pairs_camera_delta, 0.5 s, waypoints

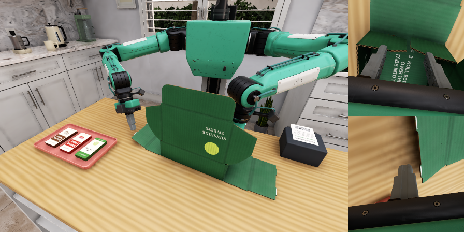R -183 51 730, 19 96 21, 83 -4 -55, 0. L 196 107 562, 1 84 54, -45 49 -75, 59. Base. Camera 471, 0 -85 -53

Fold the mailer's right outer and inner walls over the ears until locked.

R: position x=+25 y=+23 z=-9 rotation rx=-6.6 ry=+5.7 rz=-8.7 | L: position x=+2 y=+9 z=+4 rotation rx=+0.4 ry=+0.3 rz=+0.2 grip=+1 | base forward=+0 left=+0 turn_left=-0.1
